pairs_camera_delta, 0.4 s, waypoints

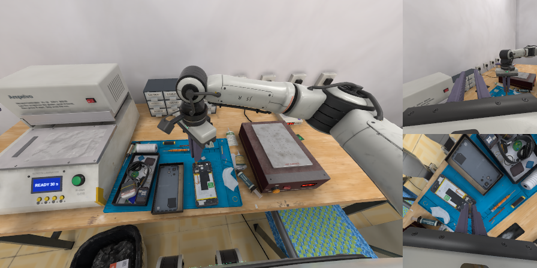R -19 76 469, 0 70 72, -61 -57 55, 9. L -370 -52 227, 62 -57 54, 79 44 -43, 24. Base. Head -5 46. Camera 481, 0 -70 -72

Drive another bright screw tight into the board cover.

R: position x=+0 y=+2 z=+1 rotation rx=+0.1 ry=+38.7 rz=+39.9 grip=-9 | L: position x=+0 y=+0 z=+1 | base forward=+0 left=+0 turn_left=+0.0
